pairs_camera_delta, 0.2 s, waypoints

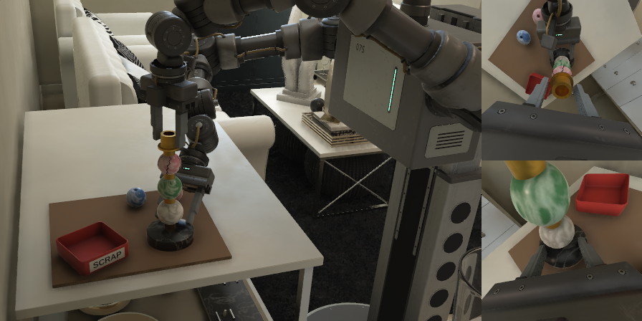R -146 123 1194, -26 88 -40, -95 -17 26, 62. L -144 -47 1089, -5 90 43, 81 29 -51, 50. Base. Camera 1483, 4 -90 -43

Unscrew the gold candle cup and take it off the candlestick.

R: position x=+0 y=+4 z=+1 rotation rx=+0.4 ry=+0.0 rz=-0.2 grip=-1 | L: position x=-1 y=+1 z=+0 rotation rx=+0.1 ry=+0.0 rz=+0.0 grip=-27 | base forward=+0 left=+0 turn_left=+0.0
